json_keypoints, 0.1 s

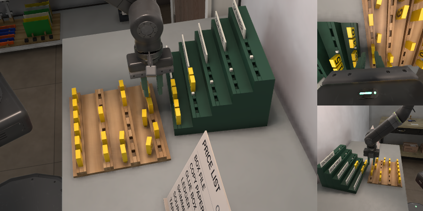R 470 -292 94, 0 0 -100, -91 42 0, 26. Base. Camera 49 -1020 901, 36 60 -72, 82 -57 -6
{"arm": {"points": [469.7, -291.8, 213.5, 490.8, -301.1, 93.6, 449.1, -282.1, 93.5]}, "base": [0.0, 0.0, 0.000]}

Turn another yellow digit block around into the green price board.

{"arm": {"points": [459.4, -288.6, 199.7, 480.4, -297.7, 79.7, 438.6, -279.0, 79.7]}}
